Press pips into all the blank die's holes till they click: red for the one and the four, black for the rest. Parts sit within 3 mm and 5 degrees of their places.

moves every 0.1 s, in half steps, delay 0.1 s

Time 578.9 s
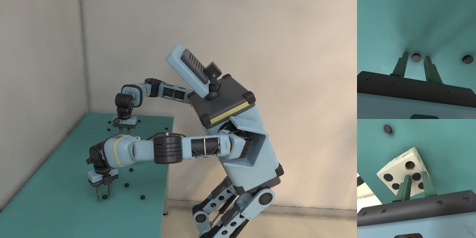C523 R438673574500600500400500507025e466621646 L432695493500600500578500563036e498618460

L500486500
R500502500 L500482500
R500512500 L500480500
R500522500 L500482500
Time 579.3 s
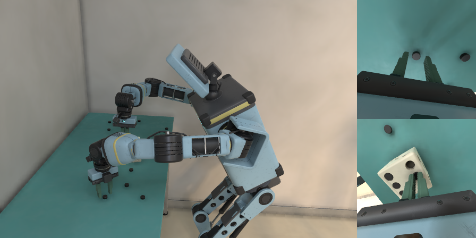C523 R438674574500600500400500506007e466621646 L432692492500600500578500563036e498616459

R500524500 L499488502
R500526500 L497494501
R500516500
R496498503
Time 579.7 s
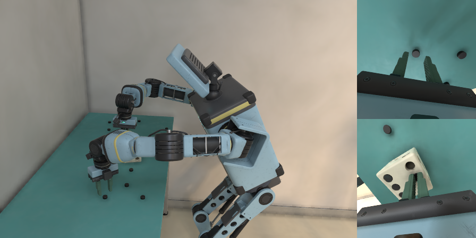C523 R438674574500600500400500507007e466621646 L432690493500600500578500563036e498615459

R480470513
R461444525499500502529e504468506 L500498500
R446444536
R434458543
